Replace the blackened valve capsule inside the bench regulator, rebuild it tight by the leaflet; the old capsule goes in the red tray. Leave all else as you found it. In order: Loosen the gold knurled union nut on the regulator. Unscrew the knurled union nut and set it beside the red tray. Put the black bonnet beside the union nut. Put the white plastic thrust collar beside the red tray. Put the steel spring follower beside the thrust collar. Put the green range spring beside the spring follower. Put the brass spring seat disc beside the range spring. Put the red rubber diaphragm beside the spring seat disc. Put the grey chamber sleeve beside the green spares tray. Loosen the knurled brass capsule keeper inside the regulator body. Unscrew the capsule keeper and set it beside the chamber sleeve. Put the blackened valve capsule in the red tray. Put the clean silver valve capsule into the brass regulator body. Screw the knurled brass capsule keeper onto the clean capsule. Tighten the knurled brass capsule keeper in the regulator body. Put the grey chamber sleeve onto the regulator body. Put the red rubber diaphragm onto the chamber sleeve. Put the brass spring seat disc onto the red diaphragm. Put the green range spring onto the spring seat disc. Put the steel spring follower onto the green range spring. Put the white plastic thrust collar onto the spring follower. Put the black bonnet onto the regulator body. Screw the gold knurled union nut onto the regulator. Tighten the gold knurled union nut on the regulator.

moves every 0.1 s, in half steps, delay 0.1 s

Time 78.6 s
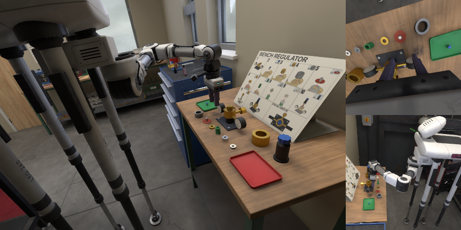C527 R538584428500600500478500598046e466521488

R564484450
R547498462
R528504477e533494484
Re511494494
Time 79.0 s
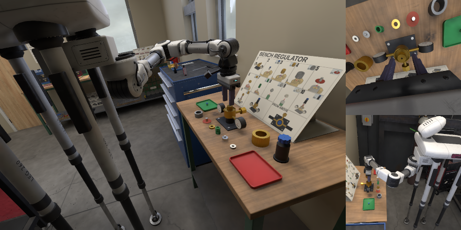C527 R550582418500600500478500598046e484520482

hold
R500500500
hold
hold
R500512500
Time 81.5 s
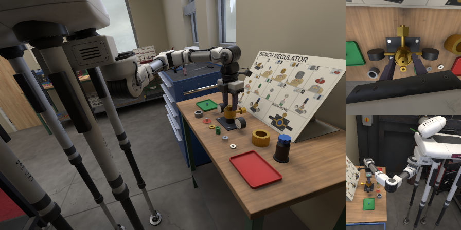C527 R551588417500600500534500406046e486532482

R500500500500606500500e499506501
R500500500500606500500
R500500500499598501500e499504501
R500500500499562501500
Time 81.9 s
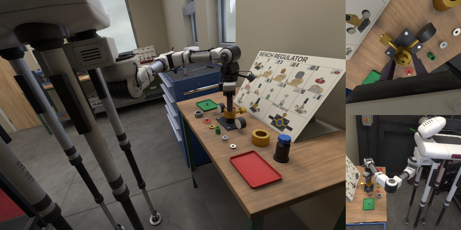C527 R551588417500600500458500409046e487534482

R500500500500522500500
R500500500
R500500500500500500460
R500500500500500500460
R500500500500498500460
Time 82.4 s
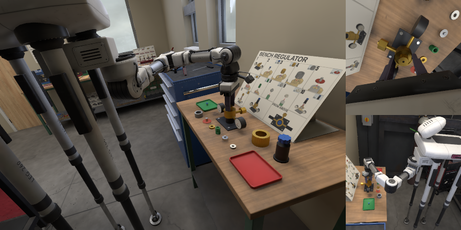C527 R551588418500600500442500419046e487534482

hold
R500500500500500500466
hold
R500500500500494500500
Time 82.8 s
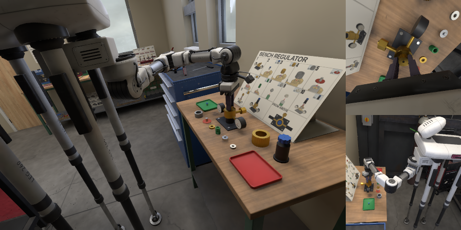C527 R551588417500600500442500418025e487534482

R500500500500456500500
R500500500500414500500e501492499
R500500500500396500500
R500500500500394500500
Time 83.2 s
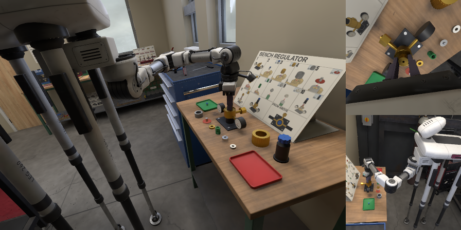C527 R551588418500600500461500408025e487533482

R500500500500394500500e497490500
R500500500500394500500
R500500500501392501500
R500500500501392501500e500486500
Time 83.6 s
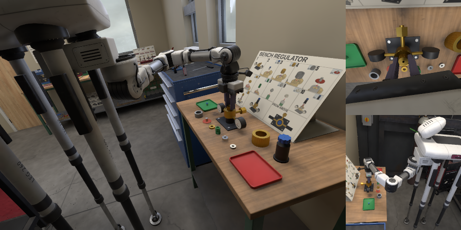C527 R551588418500600499548499412025e486532482

R501500499501394501500
R501500499501394501500
R501500499501394501500e501486499
R501500499501394501500
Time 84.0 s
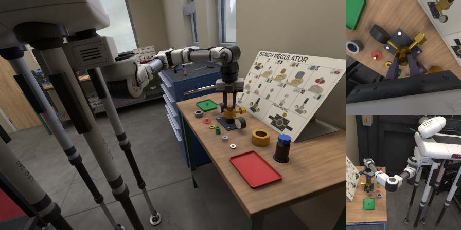C527 R551588418500600499597500475025e486530482

R501500499501394501500
R503500497500394500500e503486497
R503500497501394499500
R504500498501394499500e504486496
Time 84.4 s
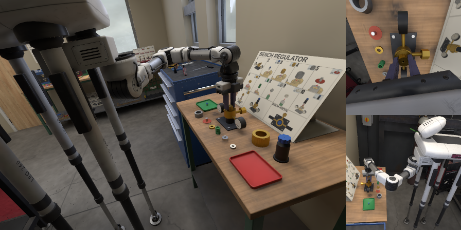C527 R550588418500600500586500552025e486527482

R504500498500394500500e499482499
R504500498501394499500
R504500498501394499500
R504500498501394499500e500482497
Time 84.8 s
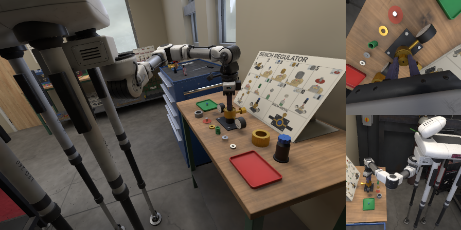C527 R550588418500600500523500597025e486524481

R504500501501392499500
R504500501501392499500e501480496
R504500501501394499500
R504500501503394500500e503478494
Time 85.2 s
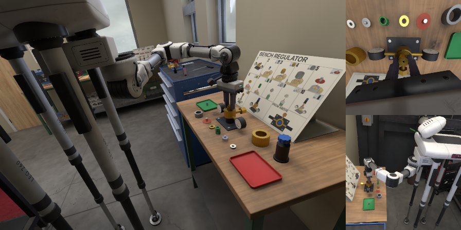C527 R550588417500600500454500589025e485521481

R504500501503394500500
R504500501503400500500e503478494
R503500503500438500500
R503500503500478500500
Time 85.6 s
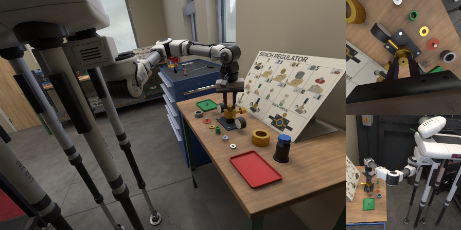C527 R551588417500600500402500521025e486517480

hold
hold
R503500503500500500511
hold
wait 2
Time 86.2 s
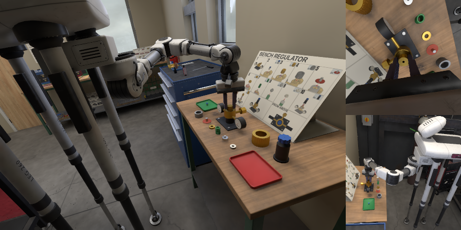C527 R551588417500600500401500511025e485516480

R501500501
hold
R500498500500508500500
R500500500500546500500
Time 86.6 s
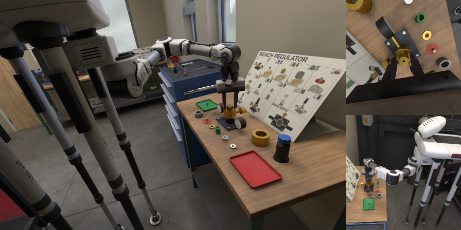C527 R551588418500600500401500511036e485516480

R500500500500586500500e501510501
R500500500500602500500
R500500500500606500500
R500502500500606500500e503520503
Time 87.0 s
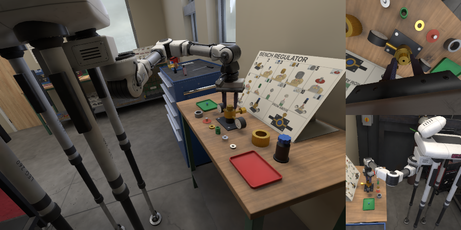C527 R551587418500600500420500560036e486519480

R500500500500606500500
R499500499500606500500e501512501
R500500500500606500500
R500500500500606500500e503514500
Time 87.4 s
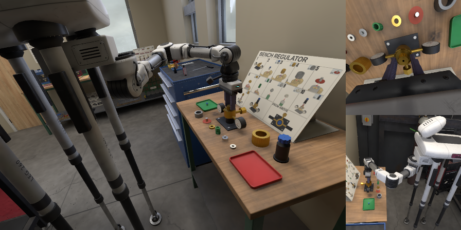C527 R551587418500600500487500599036e486523481

R500500500500606500500
R500500500500606500500e503514500
R500502500500606500500
R500502500500606500500e503512500
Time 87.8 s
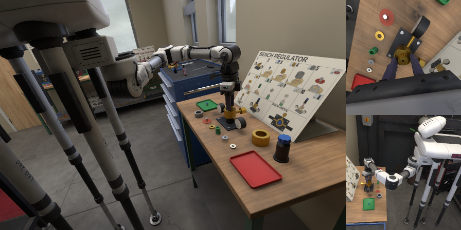C527 R551587418500600500554500584036e486526482

R500500500500606500500
R500500500500606500500e499506501
R500500500499606501500
R500500500500606500500e499506501
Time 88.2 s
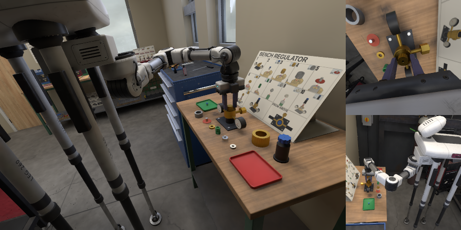C527 R551588417500600500600500509036e486529482

R500500500500606500500
R500500500500606500500
R500500500500606500500e499508501
R500502500500606500500
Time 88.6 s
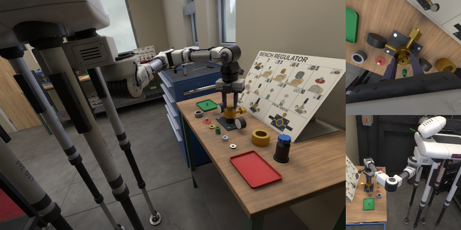C527 R551588418500600500576500435036e486531482

R500500500499606501500e499506501
R500500500499606501500
R500500500500606500500e501508501
R500500500500606500500
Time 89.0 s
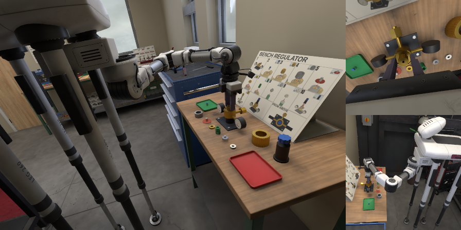C527 R551588418500600500506500400036e487533482

R500502500500600500500
R500502500500562500500e501504499
R500498500500522500500
hold
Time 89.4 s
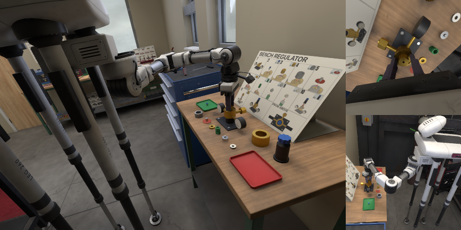C527 R551588418500600500443500418036e487535482

R500500500500500500465
hold
hold
hold
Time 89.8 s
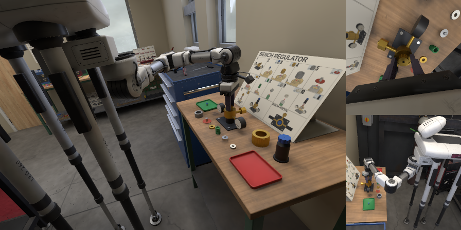C527 R551588418500600501442500419036e487534482

hold
hold
R500498500500492500500
R500498500500454500500
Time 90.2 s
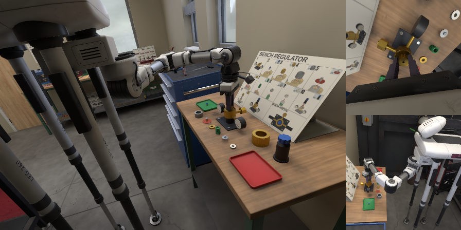C527 R551588417500600500442500419025e487534482

R500498500500416500500e500492500
R500498500500398500500
R500498500500394500500e496486502
R500498500500394500500
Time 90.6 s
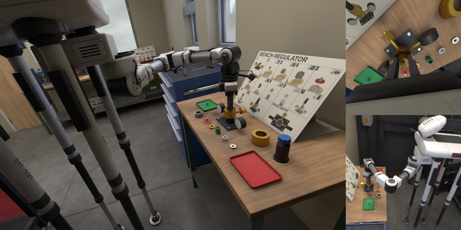C527 R551588418500600500491500400025e487534482

R500498500501394499500
R500498500501394499500e501492499
R501498499500394500500e503486497
R501498499500394500500
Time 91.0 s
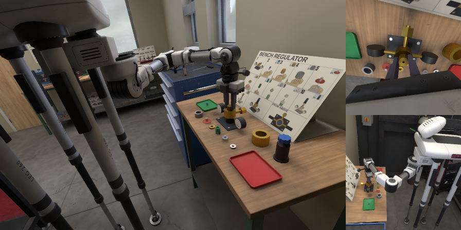C527 R551588418500600500557500418025e486532482

R501498499501394501500e501488499
R501498499501394501500
R501498499500392500500e503488497
R501498499500394500500
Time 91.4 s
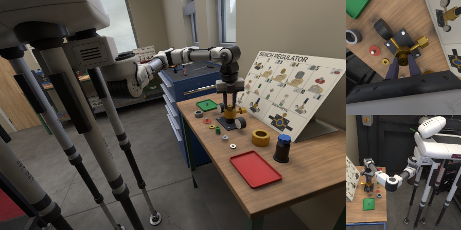C527 R551588418500600500600500494025e486530482

R503498497500394500500e504484496
R503498497503394500500
R504498498503394500500e503482497
R504498498500394500500
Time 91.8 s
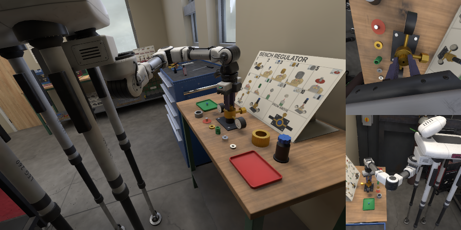C527 R550588418500600500574500568025e486527482

R504498498501394499500e499482499
R504498498501394499500
R504498498501392499500e500480497
R504498501501392499500
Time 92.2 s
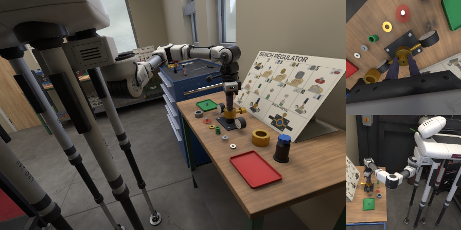C527 R550588418500600500503500600025e486524481

R504498501501394499500e501480496
R504498501501394499500
R504498501503394500500e503478494
R504498501503394500500
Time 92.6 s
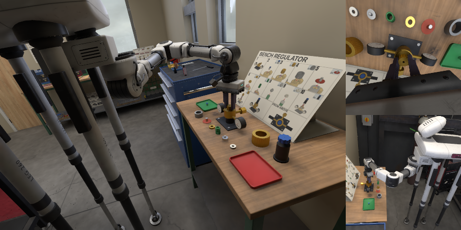C527 R550588417500600499437500578025e485520481

R504498501503400500500e503480494
R503498503503438500500
R503498503501478499500
hold
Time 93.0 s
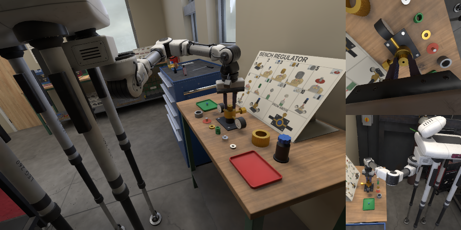C527 R551588417500600500401500513025e486517480

hold
R501498501500500500511
hold
hold
hold
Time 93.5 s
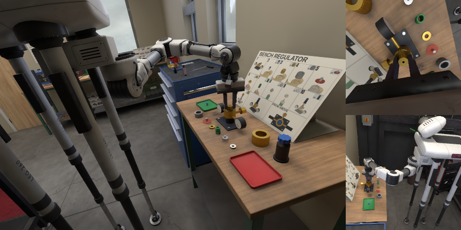C527 R551588417500600500401500511025e486517480

hold
hold
R500500500500508500500
R500500500500546500500e500502500
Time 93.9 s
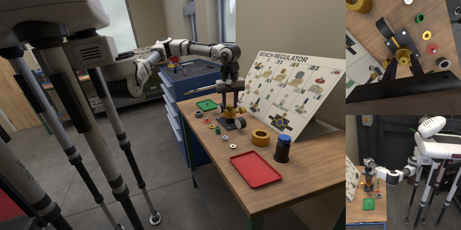C527 R551587418500600500401500511036e486517480

R500500500500586500500
R500500500500602500500
R500502500500606500500e503520503
R500500500500606500500
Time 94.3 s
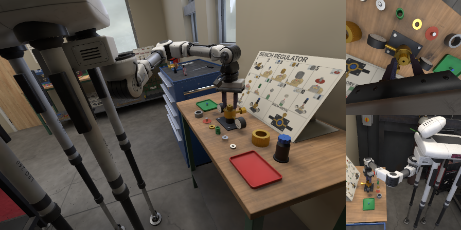C527 R551587418500600500426500567036e486520481

R500500500500606500500e501512501
R500502500500606500500
R500500500500606500500
R500500500500606500500e501514501
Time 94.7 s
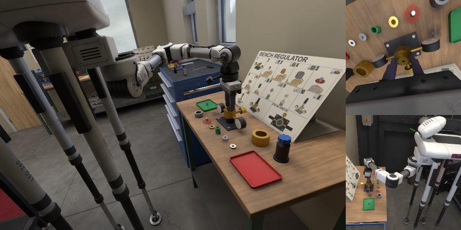C527 R551588418500600500497500600036e486523481

R501500501500606500500
R500500500500606500500e503512500
R500500500499606501500
R500500500500608500500e499510501
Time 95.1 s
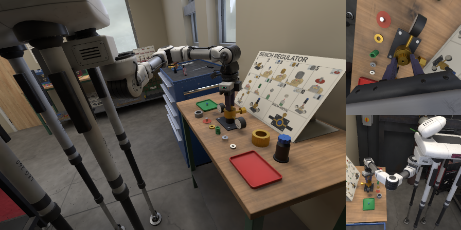C527 R551588418501600500562500578036e486527482

R500502500500608500500
R499500499500606500500e504510498
R501500499500606500500
R500500500500606500500e499506501
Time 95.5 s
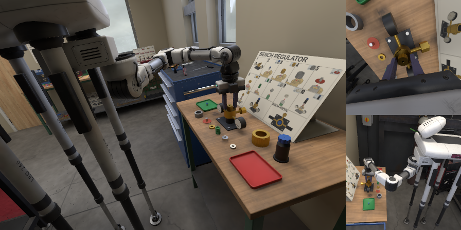C527 R551587418500600500600500499036e486529482

R500500500500606500500
R500500500500606500500e499506501
R500500500499606501500
R499500501499606501500e499510501
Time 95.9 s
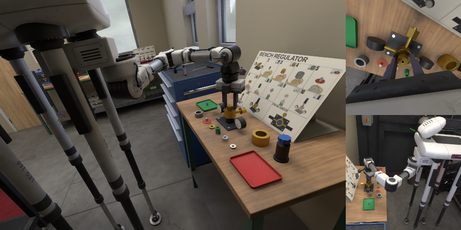C527 R551588418500600500569500427036e486531482

R500502500500606500500
R500500500500606500500e501506501
R500500500500606500500
R500502500499606499500e501508499
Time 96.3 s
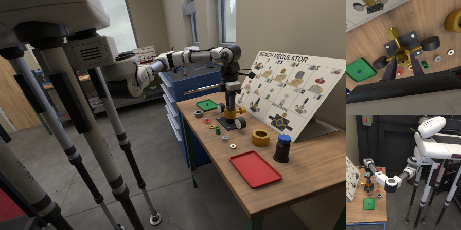C527 R551587418500600500496500400036e487533482

R500502500499600501500
R501498501500562500500
R500498500500522500500
R499500499
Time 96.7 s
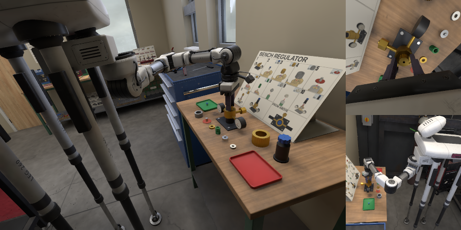C527 R551588418500600500442500419036e487535482

R500500500500500500465
hold
R500500500
hold
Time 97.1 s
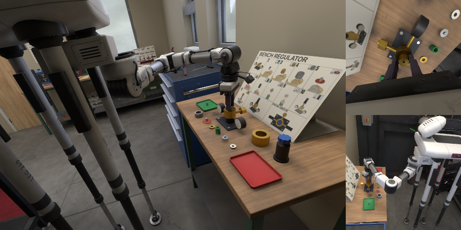C527 R551588418500600500441500419025e487535482

hold
hold
R500500500500492500500
R500500500500454500500e501492499
R500500500500416500500
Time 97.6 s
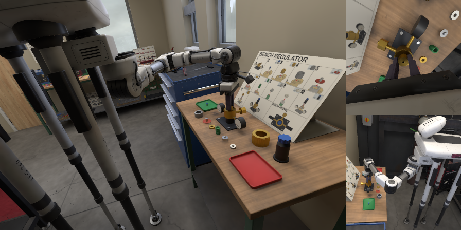C527 R551588418500600500443500418025e487535482

R500500500500398500500e496488502
R500500500500394500500
R500500500500394500500
R500500500501394499500e501492499
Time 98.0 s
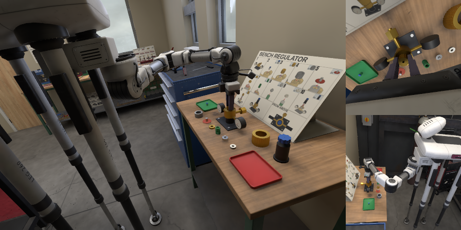C527 R551588418500600500510500401025e486533482

R500500500501394499500e501488499
R501500499501394501500e500484500
R501500499501394501500
R501500499500394500500e503492497
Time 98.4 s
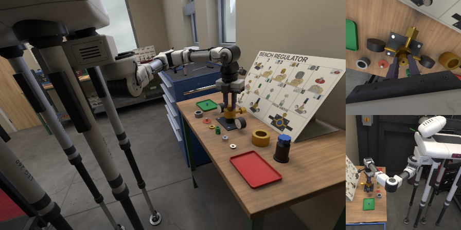C527 R551588418500600500579500438025e486531482

R501500499500394500500
R501500499500394500500e503488497
R501500499500394500500
R501500499500394500500e500484497
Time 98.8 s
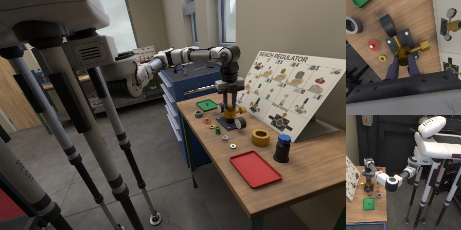C527 R551588418500600499599500513025e486529482

R501500499501394501500
R504500498501394501500
R504500498500394500500e503482497
R504500498501392499500
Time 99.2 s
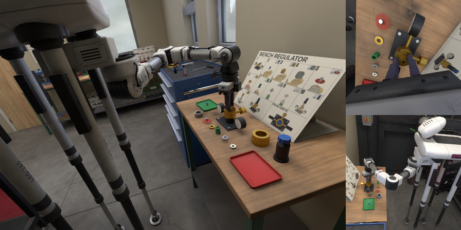C527 R550588418500600500567500574025e486527482

R503500500501392499500
R503500500501394499500e500484497
R503500500501394499500
R503500500501394499500e503482494
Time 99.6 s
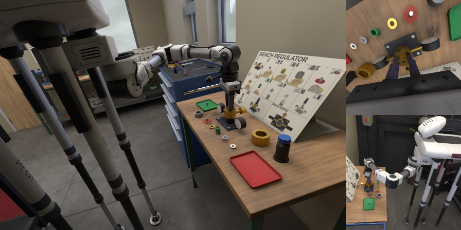C527 R550588418500600500483500599025e486523481

R504500501501394499500
R504500501503394500500e503478494
R504500501503394500500
R503500500501400499500e498476496
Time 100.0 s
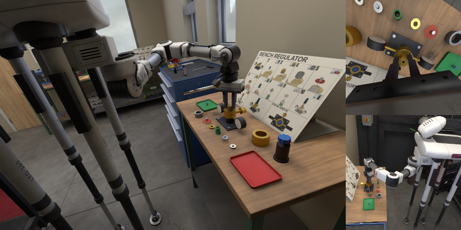C527 R551588417500600500417500556025e486520481

R501500501500438500500
R501500501500478500500
hold
hold
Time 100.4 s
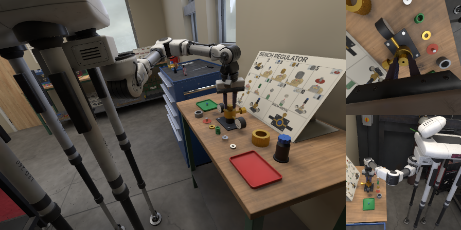C527 R551588417500600500401500512025e485517480

R501500501500500500511
hold
hold
hold
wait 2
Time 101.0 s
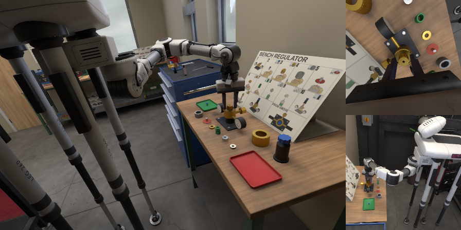C527 R551588418500600500401500512036e485517480

R500500500500508500500
R500500500500546500500
R500500500500584500500e504516501
R500500500500602500500
